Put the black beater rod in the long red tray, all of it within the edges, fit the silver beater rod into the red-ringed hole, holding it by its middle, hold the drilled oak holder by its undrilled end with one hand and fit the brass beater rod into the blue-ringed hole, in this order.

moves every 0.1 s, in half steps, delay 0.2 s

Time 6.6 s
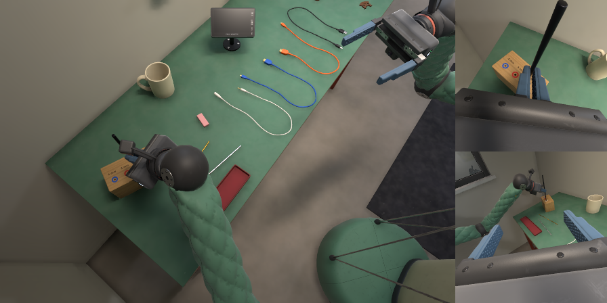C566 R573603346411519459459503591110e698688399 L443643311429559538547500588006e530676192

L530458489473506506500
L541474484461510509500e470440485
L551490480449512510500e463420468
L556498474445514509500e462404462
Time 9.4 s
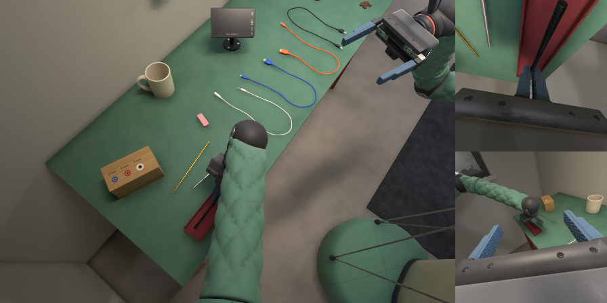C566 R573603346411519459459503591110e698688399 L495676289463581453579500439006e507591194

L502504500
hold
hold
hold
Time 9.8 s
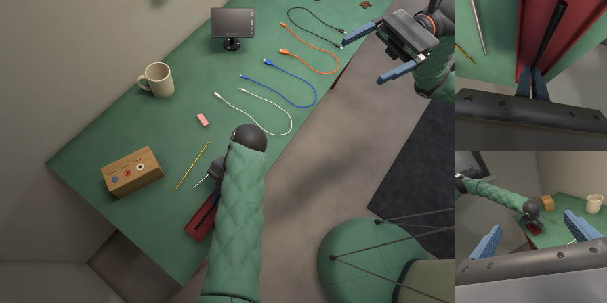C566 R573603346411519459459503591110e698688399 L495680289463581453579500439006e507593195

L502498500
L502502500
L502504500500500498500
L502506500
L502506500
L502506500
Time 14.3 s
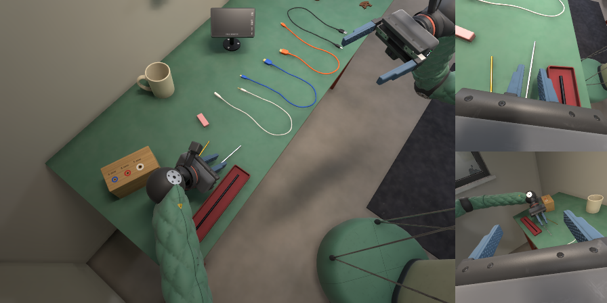C566 R573603346411519459459503591110e698688399 L498678320557562554568500427025e512627173

L502500501
L502504500
L504506499500500500497
L504508499500500500497
L502508500
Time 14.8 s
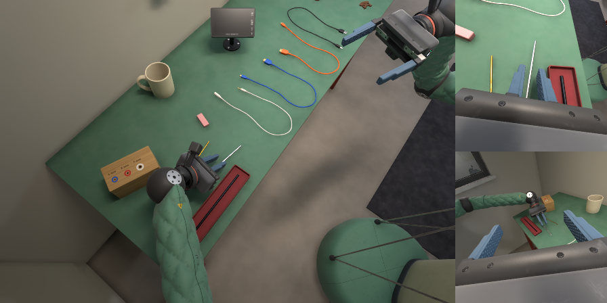C566 R573603346411519459459503591110e698688399 L498679320557562554568500427022e512627173

L502508500
L502508500
L504508499
L502508500
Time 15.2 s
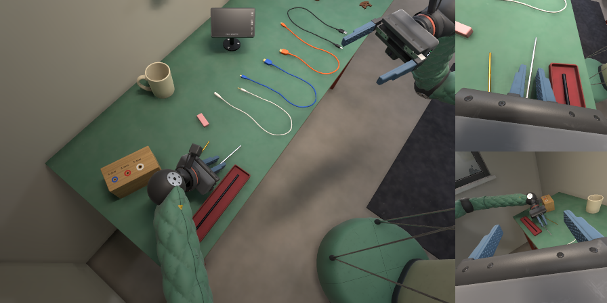C566 R573603346411519459459503591110e698688399 L498681320557562554568500427019e512628173

L502506500
L502496500
hold
hold
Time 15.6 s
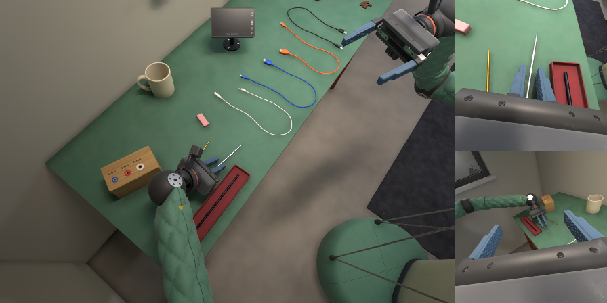C566 R573603346411519459459503591110e698688399 L498682320557562554568500427019e512629173

hold
hold
hold
L502496501500500500481
hold
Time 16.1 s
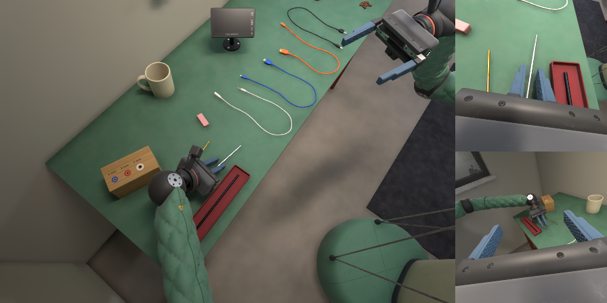C566 R573603346411519459459503591110e698688399 L498682320557562554568500427019e512629173

hold
L504498499
hold
hold
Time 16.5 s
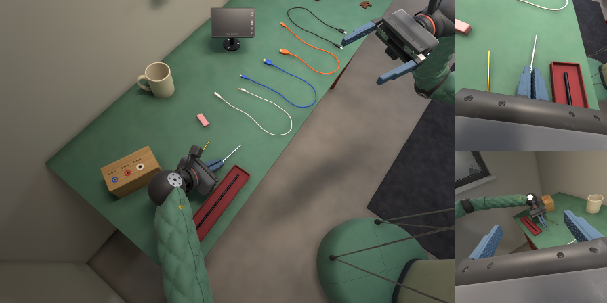C566 R573603346411519459459503591110e698688399 L498682320557562554568500427004e512629174

hold
L502486500
L502472500500500502500
L499450502502498508500
L496432501506498517500
L486422501512494532500
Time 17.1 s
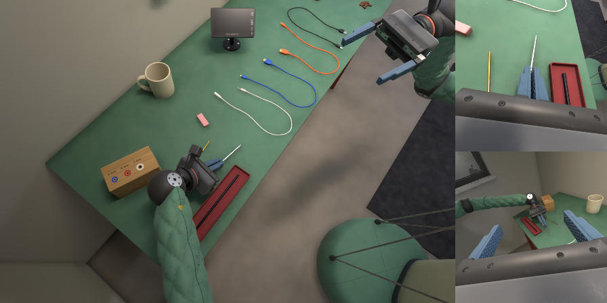C566 R573603346411519459459503591110e698688399 L498680320557562554568500427004e512628173

L480422501517492545500
L471424501517492554500e501452469
L467428500513492556500e500452475
L461430499508494558500
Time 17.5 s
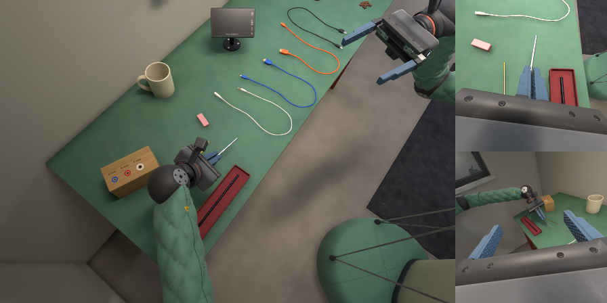C566 R573603346411519459459503591110e698688399 L495667320542568560569520430004e513621167

L460438495501496557500
L453440493495496557500
L450446489491498556500
L444448489484500555500
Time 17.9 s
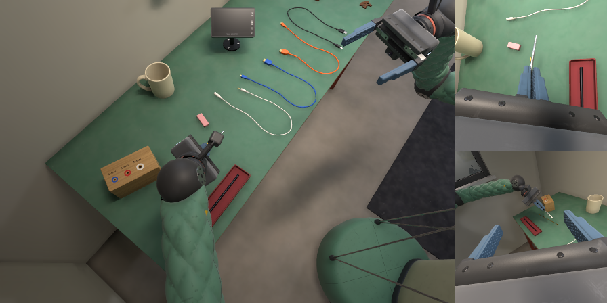C566 R573603346411519459459503591110e698688399 L487653320510575566557549435004e513611161

L439456488477502551500
L435460487470504548500
L430462484466504547500e488460544
L427470478461504544500e487460550
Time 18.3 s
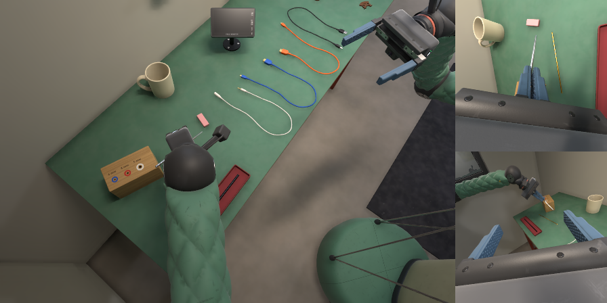C566 R573603346411519459459503591110e698688399 L475644317481579558536560429004e513603162

L423472477454506542500e487458559
L420478476449506537500
L416478477446506531500
L421482478449506527500
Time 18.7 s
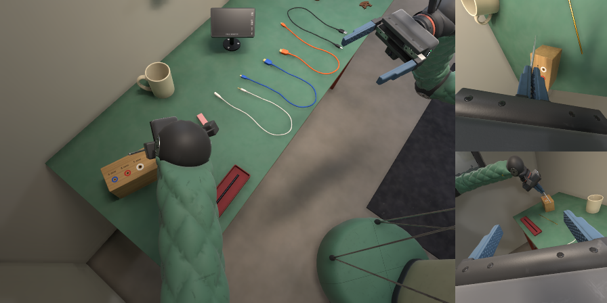C566 R573603346411519459459503591110e698688399 L460638313458582537516547413004e511595169

L427488476450504522500
L444498480459504516500
L459508485468502512500
L477518491481502507500
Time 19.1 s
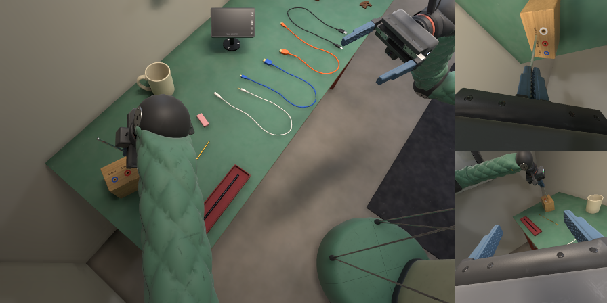C566 R573603346411519459459503591110e697688399 L445635309444582513505520402004e509588180

L491524496491500504500
L500518498
L504512499498500500500
L504504499
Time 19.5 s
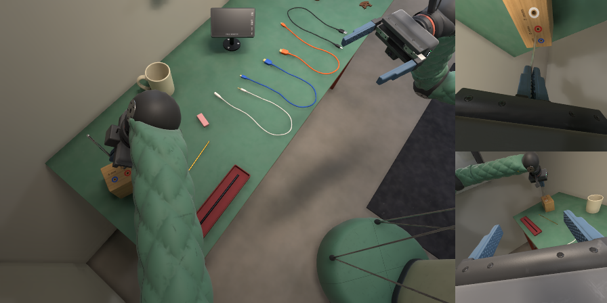C566 R573603346411519459459503591110e697688399 L437638306438579499503501400004e508587186

hold
hold
hold
L504498501
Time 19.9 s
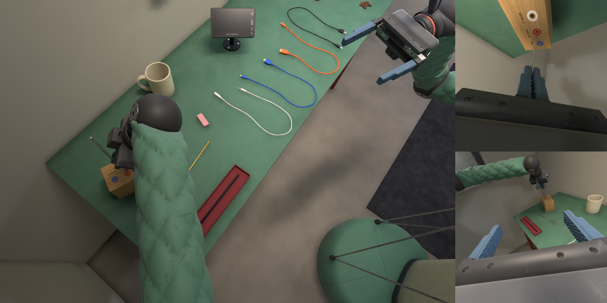C566 R573603346411519459459503591110e697688399 L437640306438578498503500400004e508588186

L504502501
L504504501
L504506499
L504506499
L504508499
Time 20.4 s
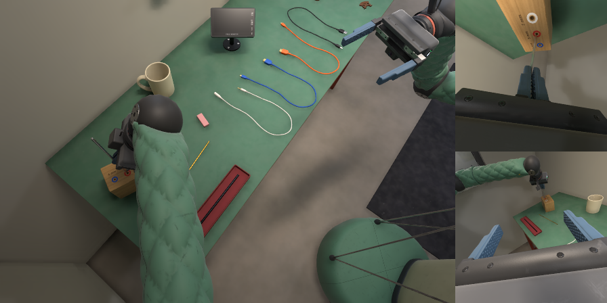C566 R573603346411519459459503591110e697688399 L437642306438578498503500400004e508588186

L502506500
L502506500
L502506501
L502508501
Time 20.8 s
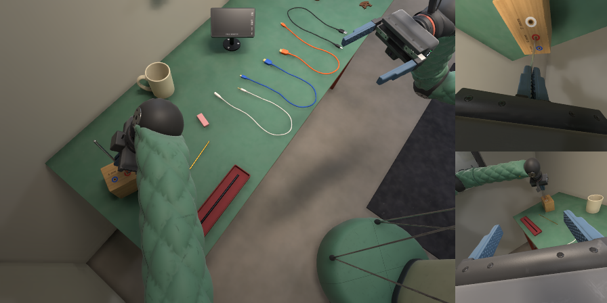C566 R573603346411519459459503591110e697688399 L437644306438578498503500400004e508589186

L502508501
L504508499
L504508499
L502508500
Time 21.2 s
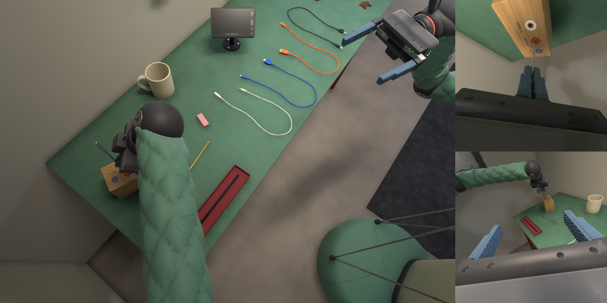C566 R573603346411519459459503591110e697688399 L437646306438578498503499400004e508590186

L502508500
L502508500
L504508499
L504506501
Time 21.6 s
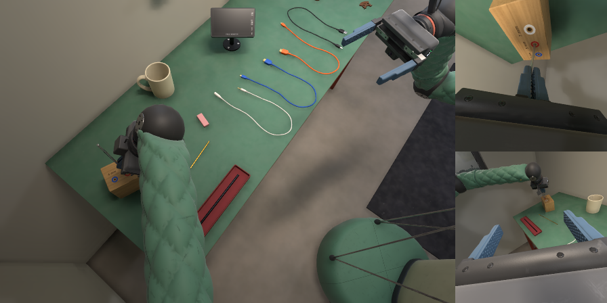C566 R573603346411519459459503591110e697688399 L437649306438578498503500400004e508591186

L502506501
L502506501
L502508500
L504508499
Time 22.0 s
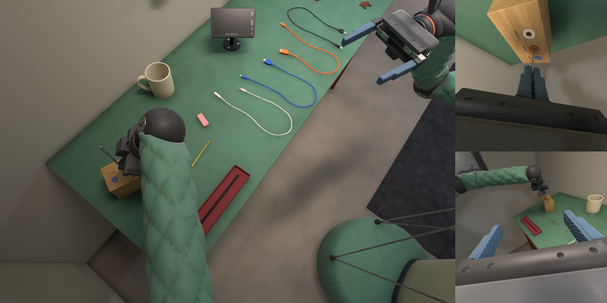C566 R573603346411519459459503591110e697688399 L437651306438578498503499400004e508592187

L504508499
L502506501
L502506501
L504508501
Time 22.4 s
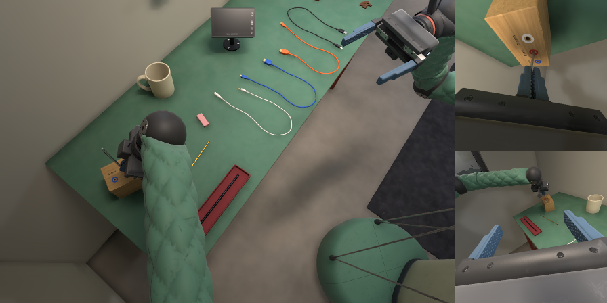C566 R573603346411519459459503591110e697688399 L437654306438578498503500400004e508593187

L504510499
L502508500
L502508500
L504508499
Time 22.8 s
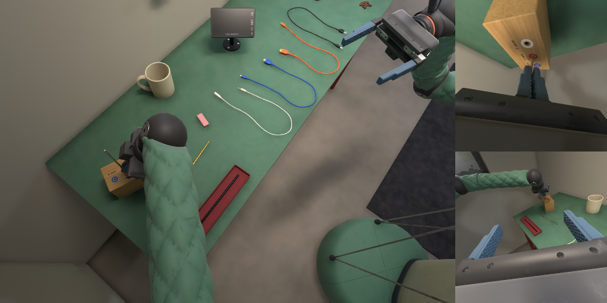C566 R573603346411519459459503591110e697688399 L437656306438578498503500400004e508594187

L504508499
L504506499
L502496500
hold
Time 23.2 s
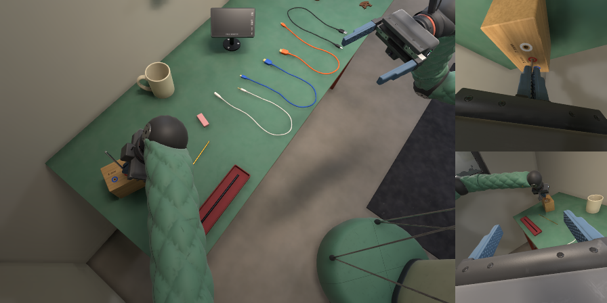C566 R573603346411519459459503591110e697688399 L437658306437578498503500400004e507595187

hold
hold
hold
hold
L504496501500500500518
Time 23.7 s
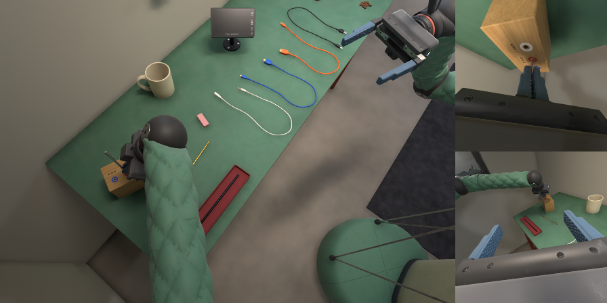C566 R573603346411519459459503591110e697688399 L437658306438578498503500400004e507595187

hold
hold
hold
L502496500
hold
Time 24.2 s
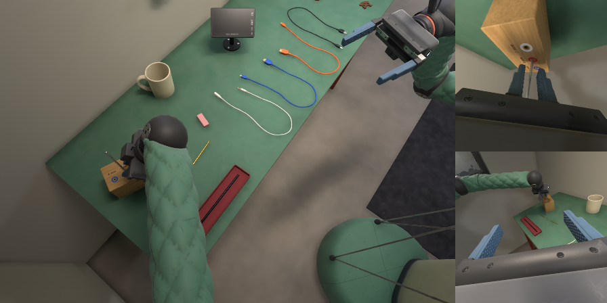C566 R573603346411519459459503591110e697688399 L437658306438578498503500400022e507595187

L504494499
L515492501
L529490501
L552486502502498500500
L564482503504494501500
L563482504509482502500
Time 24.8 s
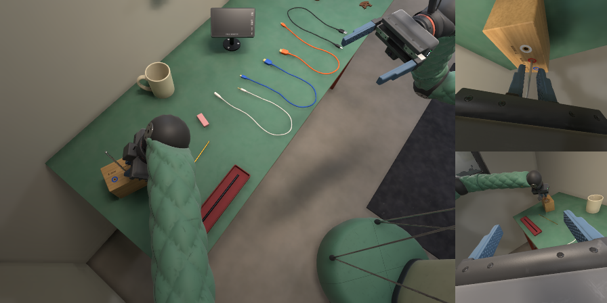C566 R573603346411519459459503591110e697688399 L439657306438578498503500400022e508595186

L549486507515472503500
L535490508521458503500
L524494507526450504500
L518492506528448506500
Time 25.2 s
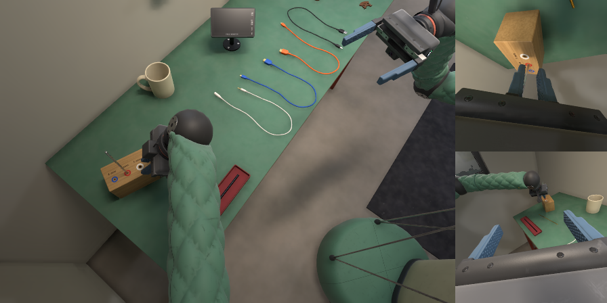C566 R573603346411519459459503591110e697688399 L451654307437578496514506401022e508594185

L518492506530448507500
L518492506529448510500
L518492506529446511500
L518494506529448511500
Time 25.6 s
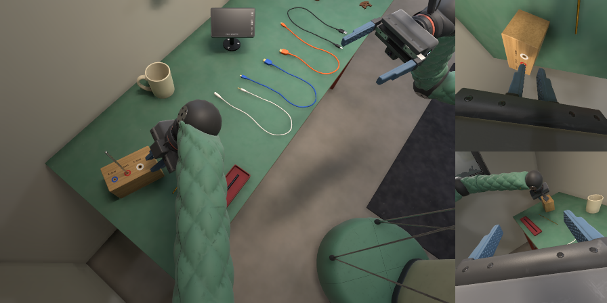C566 R573603346411519459459503591110e697688399 L454654308437577489547526416022e507597190

L518494506529448511500
L518494506528448514500e499516537
L518496506530448515500
L516498506530448515500
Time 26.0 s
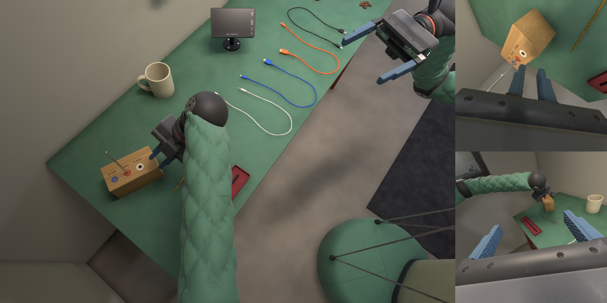C566 R573603346411519459459503591110e697688399 L457653310437575481571545446022e507601194

L515500505528448516503
L516500506528448516500e501522539
Re503500495 L515502505529448518500e501502539
Re499502496 L515500505529448520500e500478541
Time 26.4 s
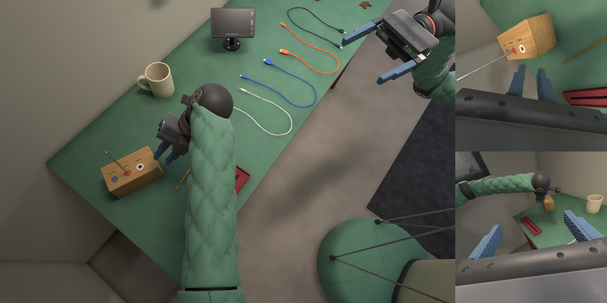C566 R573603346411519459459503591110e697688399 L460653311438573473578561485022e507605200

L515502505527450520500e500474543
Re496506499 L515504505527448520500e502466545
L513506503527448520500e504462542
Re500502498 L515506503527450520500e505462546
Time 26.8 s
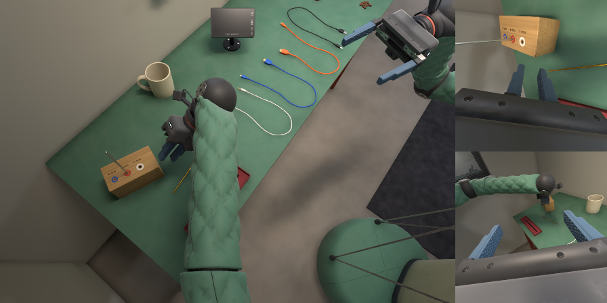C566 R573603346411519459459503591110e697688399 L463654312439572466567570526025e507602205

L515508503528450522500e506460550
L515506503528448524500e509446553
L515510503526450525500e511448557
L513508503524450525500e511468553
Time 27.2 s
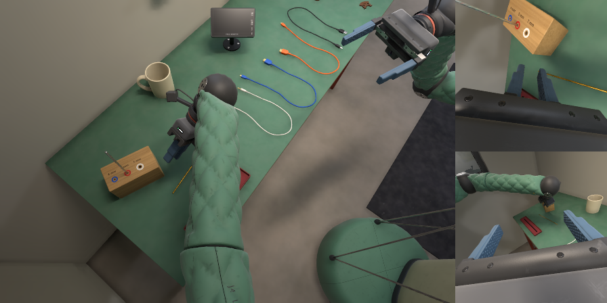C566 R573603346411518459459503591110e697688399 L465656313442570459545570556025e507592212

L513510503524450525500e510480551
L513510503525450527500e508494552
L513510503525450529500e507504546
L515512503523450529500e510498549
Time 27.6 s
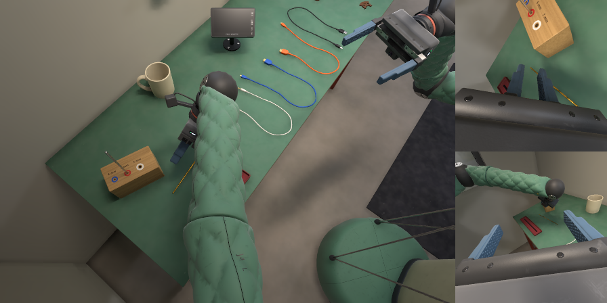C566 R573603346411518459459503591110e697689399 L468659314446568450504561579025e509583220

L515510501522450532500e509502547
L515508503520452532500e508510543
L513510503520452532500e511502547
L511510502520454532500e511502545
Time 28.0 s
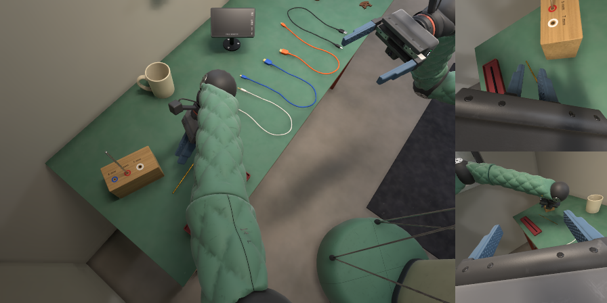C566 R573603346411518459459503591110e697689399 L470662315451566443464544582025e511581227

L513510503520454534500
L513516501518458533500
L511520502513464530500
L510530500509472522500
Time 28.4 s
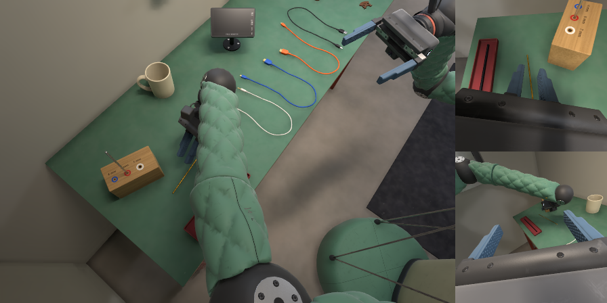C566 R573603346411518459459503591110e697688399 L473664315456564437430520569025e512581233

L508538500508480517500
L504542499504490509500
L501540498
L501528498
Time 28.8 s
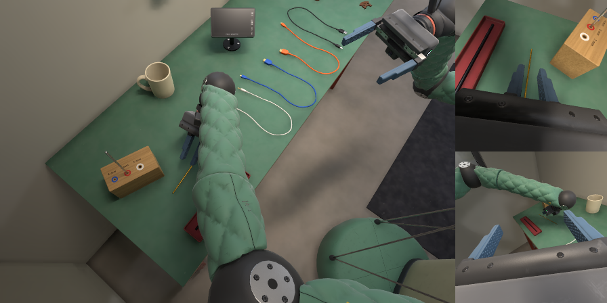C566 R573603346411518459459503591110e697688399 L475669316459561433416503554025e512587236

L501518498
hold
hold
hold
